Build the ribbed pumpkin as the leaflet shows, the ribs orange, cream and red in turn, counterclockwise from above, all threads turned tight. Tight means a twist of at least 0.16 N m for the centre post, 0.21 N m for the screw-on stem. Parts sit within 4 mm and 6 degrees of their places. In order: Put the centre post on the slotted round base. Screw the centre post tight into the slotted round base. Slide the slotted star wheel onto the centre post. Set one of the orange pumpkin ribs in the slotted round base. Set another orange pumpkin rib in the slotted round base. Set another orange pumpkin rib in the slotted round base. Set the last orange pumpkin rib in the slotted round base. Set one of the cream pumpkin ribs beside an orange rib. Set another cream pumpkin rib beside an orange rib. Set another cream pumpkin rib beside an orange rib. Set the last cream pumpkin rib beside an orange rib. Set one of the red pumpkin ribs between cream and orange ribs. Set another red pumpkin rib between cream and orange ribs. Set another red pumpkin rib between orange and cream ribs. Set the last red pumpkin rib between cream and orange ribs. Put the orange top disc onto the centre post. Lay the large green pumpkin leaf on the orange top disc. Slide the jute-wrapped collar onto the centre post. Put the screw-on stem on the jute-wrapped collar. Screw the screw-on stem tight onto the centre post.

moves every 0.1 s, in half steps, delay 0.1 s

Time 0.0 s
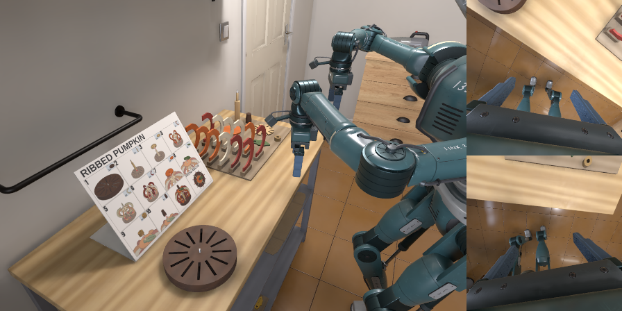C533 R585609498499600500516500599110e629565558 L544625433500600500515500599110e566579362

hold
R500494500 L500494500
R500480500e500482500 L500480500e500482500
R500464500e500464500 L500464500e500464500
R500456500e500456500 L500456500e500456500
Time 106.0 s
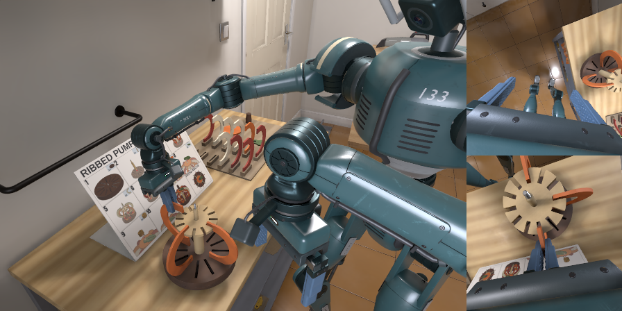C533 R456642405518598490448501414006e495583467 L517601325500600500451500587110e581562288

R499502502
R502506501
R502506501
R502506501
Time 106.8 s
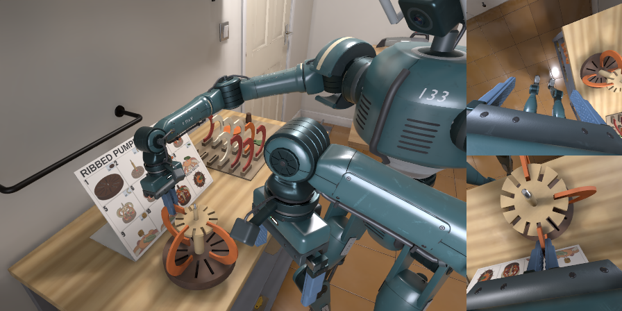C533 R457645405515598491448500414006e495584468 L517601325500600500451500587110e581562288

R504510495503500503500
R503506497503500503500
hold
R500502500
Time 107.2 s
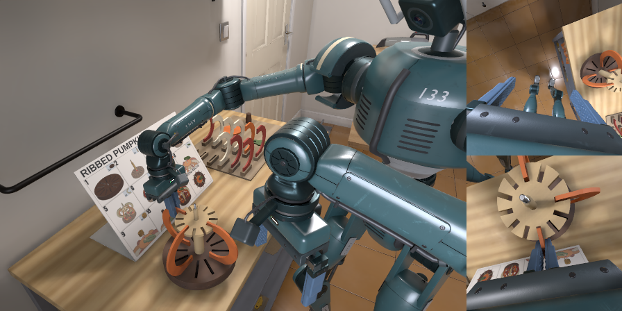C533 R458646404513599493448501414006e495584467 L518601325500600500451500587110e581562288

hold
hold
R500502500499500502518
hold
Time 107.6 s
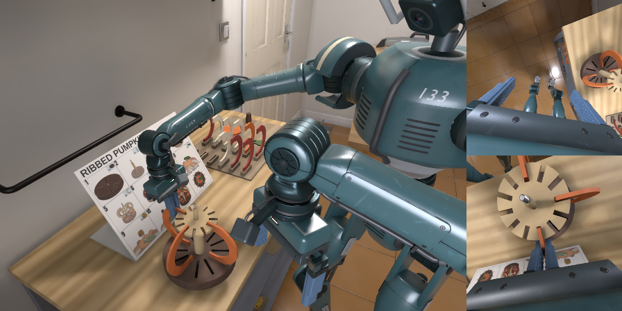C533 R458646404513599493448501414009e495584468 L518601325500600500451500587110e581562288

hold
hold
hold
hold
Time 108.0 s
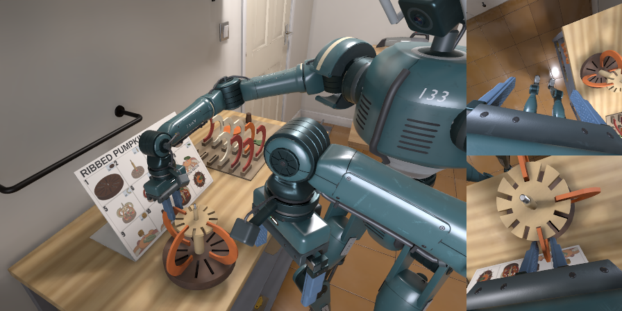C533 R458646404512599493448500414024e496584468 L518601325500600500451500587110e581562288

R500490500
R500472500
R501454503
R502442505501502498500
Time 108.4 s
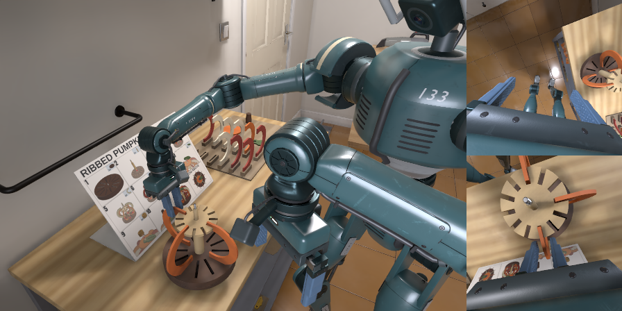C533 R458641404512599493448500414024e495582469 L517601325500600500451500587110e581562288

R510446525500508500500
R524468558502518501500
R538488588502530501500
R547498606502536501500
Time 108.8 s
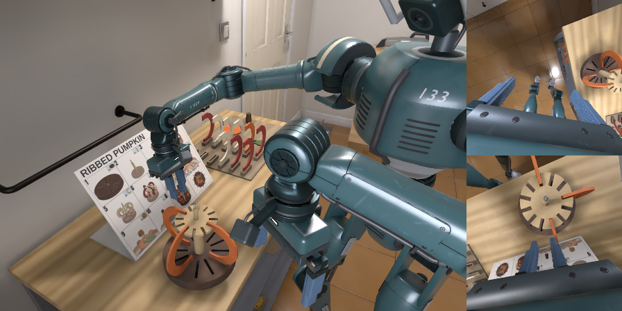C533 R462633415511599492437500422024e499578482 L517601325500600500451500587110e581562288

R550502614504538501500
R552502615504540501500
R552502615502540501500
R551502616501540498500
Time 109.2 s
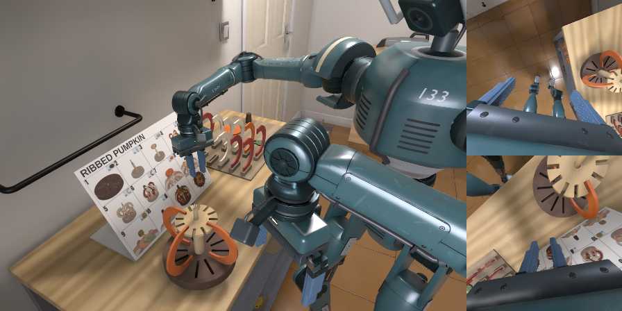C533 R474633440506599491417500444024e514572506 L517601325500600500451500587110e581562288

R551504616501540498500
R549504616502538501500
R549502616502538501500
R549502616500540500500e606438547
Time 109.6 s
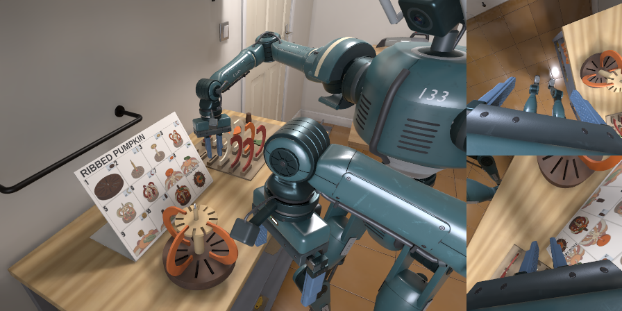C533 R485634465503599490404500470024e534559521 L517601325500600500451500587110e581562288

R549502616500540500500e605444534
R550502614498540499500e601448522
R551502616498540499500e598452512
R549502616500540500500e592460506
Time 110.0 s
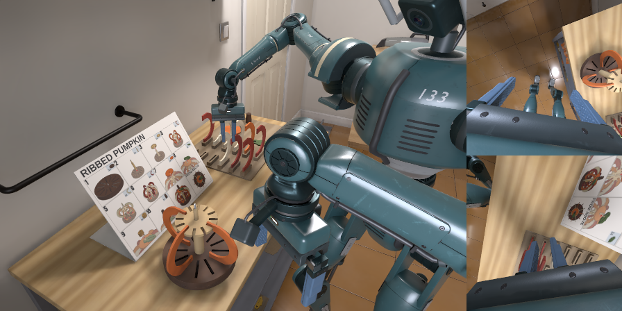C533 R496635490499599488400499501024e557547527 L517601325500600500451500587110e581562288

R549502616500538500500e583470500
R549502616498538499500e575480498
R548502615497538501500e570488495
R548502615497538501500e560494494
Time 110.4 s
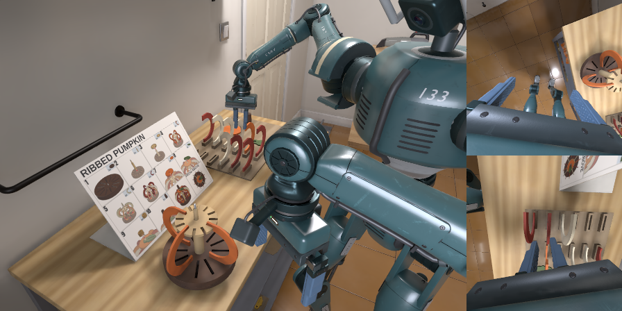C533 R507635516495599487404499529024e574542526 L517601325500600500451500587110e581561288

R541502598498534499500e544500495
R530502568498524499500
R517500540498514499500
R507500517
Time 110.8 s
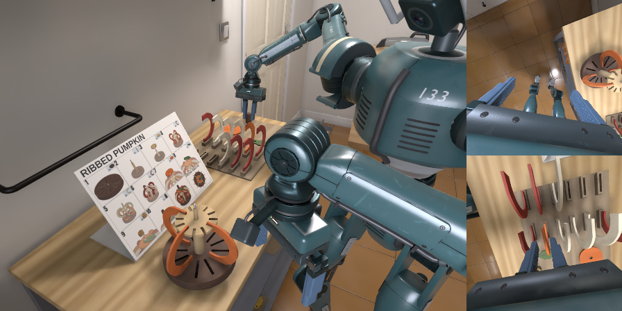C533 R514635531493599486412500547024e581543526 L518601325500600500451500587110e581562288

hold
hold
hold
hold
hold
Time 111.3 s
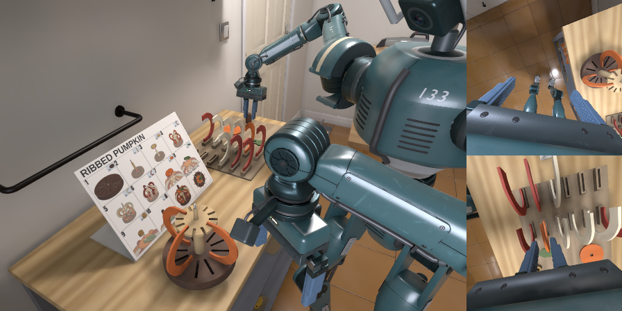C533 R514635532493599486412500547024e581543526 L517601325500600500451500587110e581562288

hold
R500510500
R501524498502500501500
R501538498
R501546498
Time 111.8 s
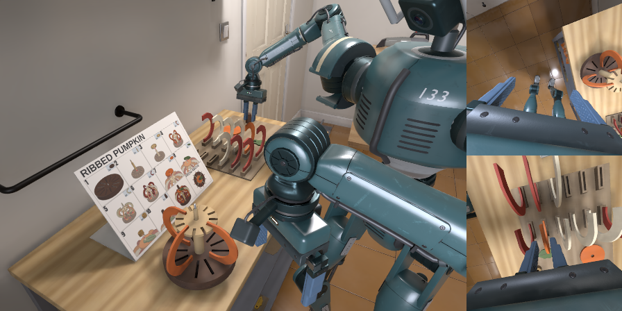C533 R515640532493599487412500547024e579544526 L517601325500600500451500587110e581562288

R499542502e485522507
R500530500
R500514500
hold
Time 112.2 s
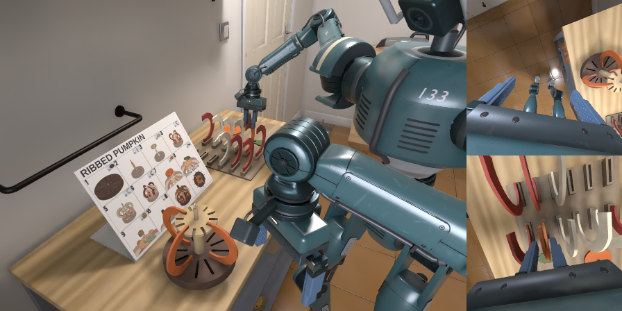C533 R515647532493599487412500547024e577547527 L517601325500600500451500587110e581562288

hold
R500500500
R500500500500500500476
hold
hold
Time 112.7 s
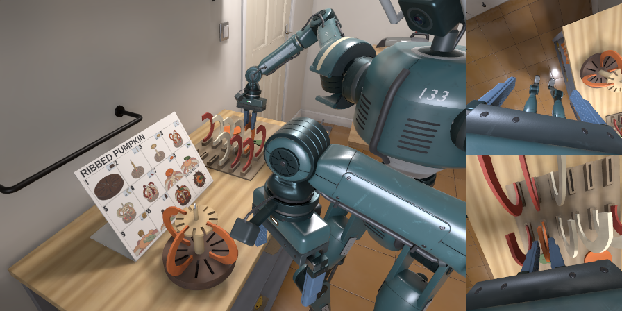C533 R514647532493599487412500547010e577547527 L517601325500600500451500587110e581562288

hold
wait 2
R500498500
R500484500
R500462500
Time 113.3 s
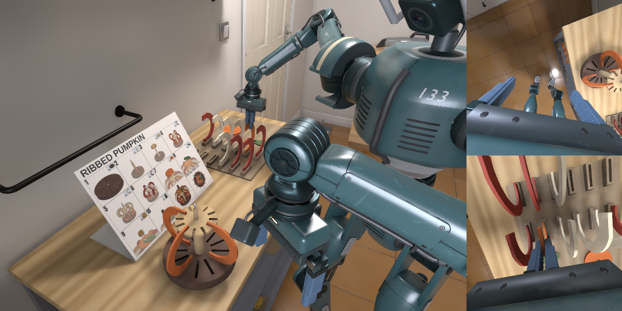C533 R514646532493599487412500547006e577546527 L517601325500600500451500587110e581562288

R500438500
R500416500e533470486
R500396500e536468483
R500382500e535464481
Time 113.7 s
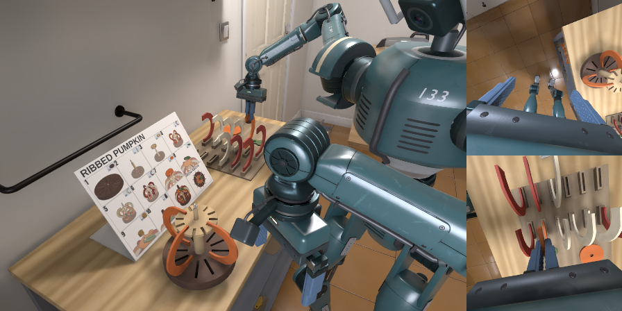C533 R514631532492599487412499547006e584540524 L517601325500600500451500587110e581562288

R499376496500494500500e531462479
R498380489502482501500e524468481
R494400475502460505500
R489424460504438508500
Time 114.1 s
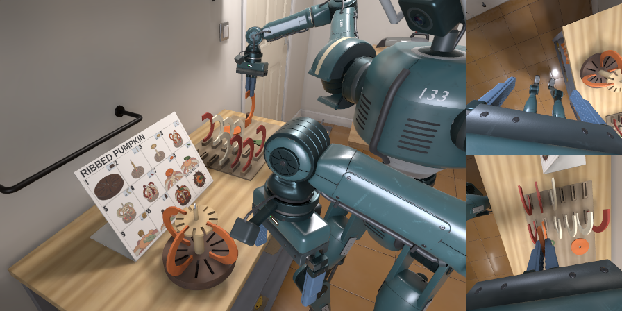C533 R514605530493599488408498539006e589533520 L518601325500600500451500587110e581562288

R486460450505424508500
R487492448505418508500
R487508447505418510500e495528513
R487512448505418510500e495532515
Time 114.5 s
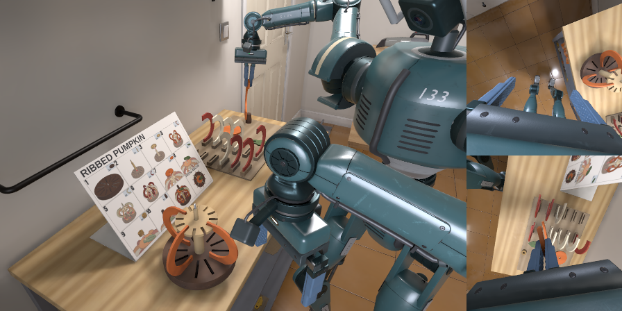C533 R511598519494599488402492483006e589536521 L517601325500600500451500587110e581562288

R487512448505418510500e488530515
R487512447505418510500e483526513
R487510447505420510500e481522512
R487510448505420510500e474524512
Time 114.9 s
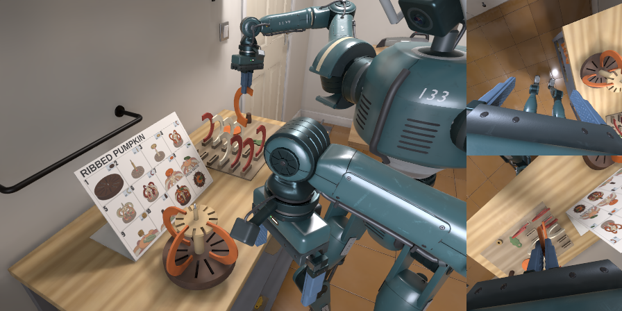C533 R508601508493599488431487429006e586541524 L517601325500600500451500587110e581562288

R487510448507418511500
R487512448507418511500
R487510447505418508500
R489510447505418508500
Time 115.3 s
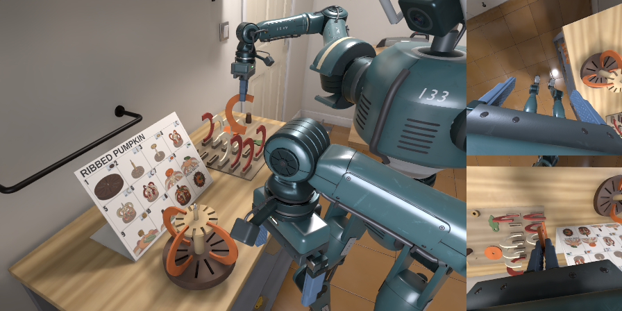C533 R505603497493599489485488402006e579545527 L518601325500600500451500587110e581562288

R489512449505418508500e461522509
R487512448505418510500e457526508
R487510448505418508500
R487510448505420508500
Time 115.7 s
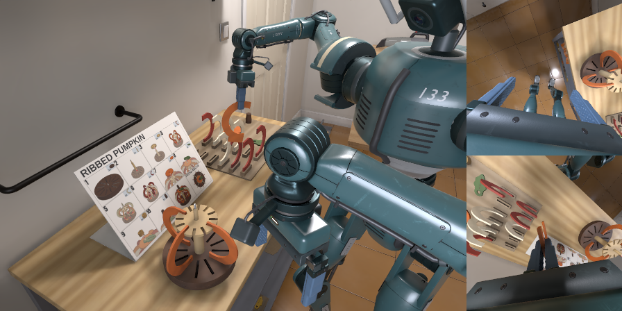C533 R503606485493599490546494411006e570549528 L517601325500600500451500587110e581562288

R487510447504420508500
R487510448504418508500
R489512449505418508500e446520497
R489512449505418510500
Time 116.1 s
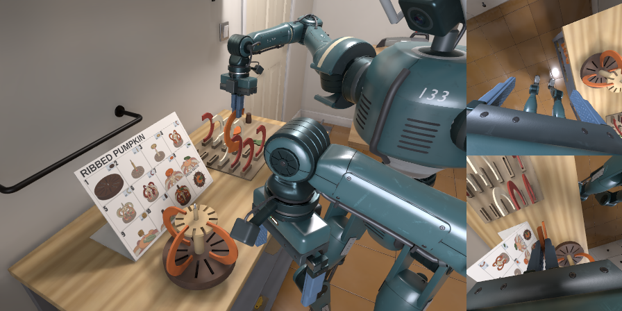C533 R500608474494599490589500454006e558552528 L517601325500600500451500587110e581562288

R487510447505418508500
R487510448505418508500
R487510448504418508500
R487510448504418508500
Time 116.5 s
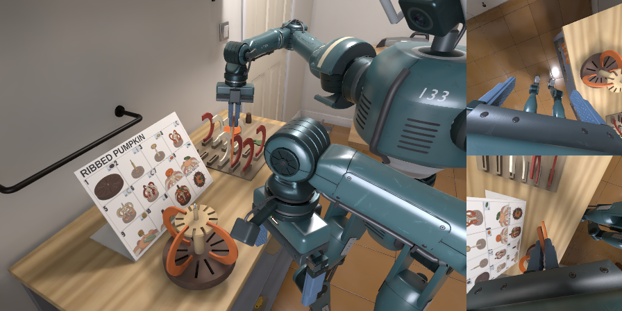C533 R497610462494599491599507514006e546556526 L517601325500600500451500587110e581562288

R487510448505420508500
R487510448505420508500
R487510448504418506500
R487510448504418508500
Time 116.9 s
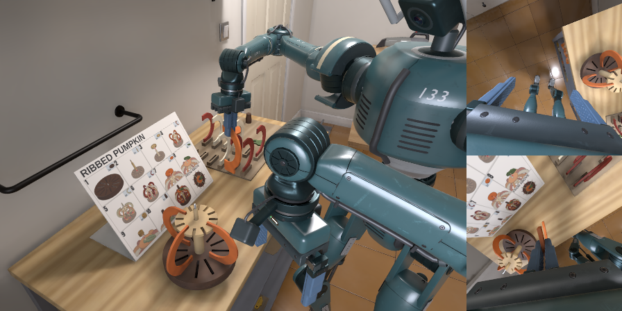C533 R494612451494599491572510568006e532560520 L517601325500600500451500587110e581562288

R487510447504418508500
R489512449505418508500
R489512449505418508500
R487510448504418508500
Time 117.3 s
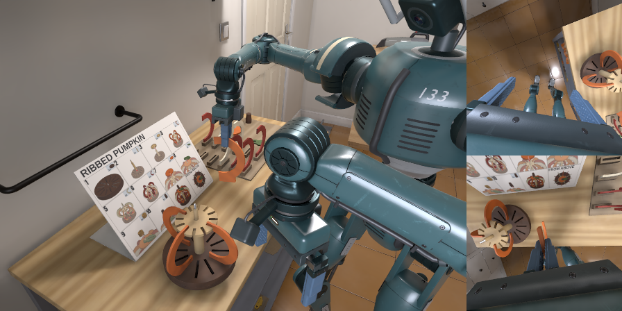C533 R491615440494599492519509598006e521566513 L517601325500600500451500587110e581562288

R487510448504418506500e452518457
R487510447504418506500e453514453
R485510448505418508500
R487510448504418508500
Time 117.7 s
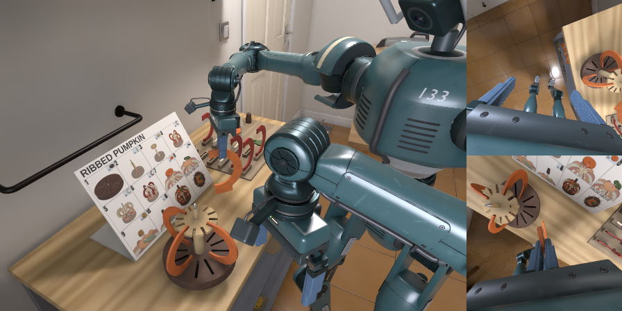C533 R488617428495600492458505591006e511570503 L517601325500600500451500587110e581562288

R490510452504424506500
R490512458504434506500
R492532469501454504500
R492554482496476505500
